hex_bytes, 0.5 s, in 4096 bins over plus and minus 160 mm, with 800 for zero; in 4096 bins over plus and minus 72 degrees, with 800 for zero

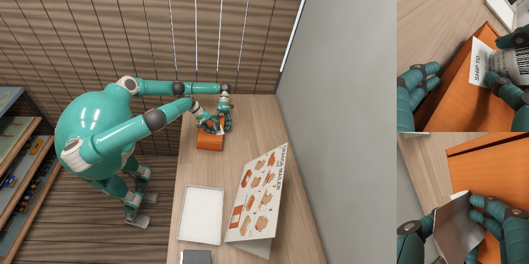R 92 932 833, 65 75 -15, -72 66 20, 17, tips 0 -17 145, 12 17 147, -12 16 146. L 129 967 887, -11 59 -80, -82 -51 -26, 63, tips 0 40 145, 12 -39 147, -12 -40 147. Base. Camera 1030, -1 75 66, 100 1 0

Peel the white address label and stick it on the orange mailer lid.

87586B72B800800800DC28008008008007D57F78007E37F380080080080080080081F80080E807800800800800800800800800800
